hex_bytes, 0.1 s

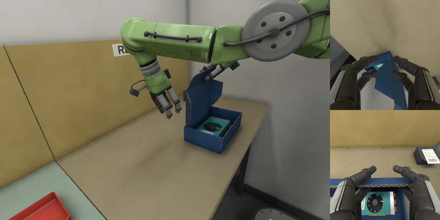R 169 159 692, -58 67 46, 62 0 79, 36, tips 18 -26 147, 18 26 146, -18 26 146, -18 -26 147. L 0 228 507, 30 94 16, -45 0 89, 34, tips 19 25 147, 18 -25 146, -18 -26 146, -18 25 147. Base. Camera 1207, -3 41 91, 100 7 0

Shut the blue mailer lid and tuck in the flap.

7ED8047FD7EA986814B61800800800800800800800800800800800800800800800800800800BA9800800800800800800800800800800800800800800800
